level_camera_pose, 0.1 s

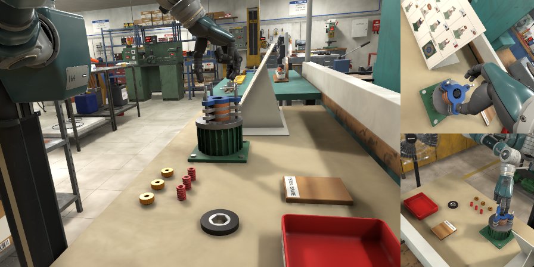R 35 64 719, -1 100 0, 92 1 40, 66, tips 15 6 125, 24 87 126, 6 87 125, -10 40 65, -21 39 59. Base. Camera 264, -2 28 96, 100 7 0
R509516430499600500592501540066t500500500i500500500m500500500r500500500l500500500 B500500500

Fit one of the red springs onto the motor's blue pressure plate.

R507511425499600500592501540045t500511500i500488500m500488500r500500501
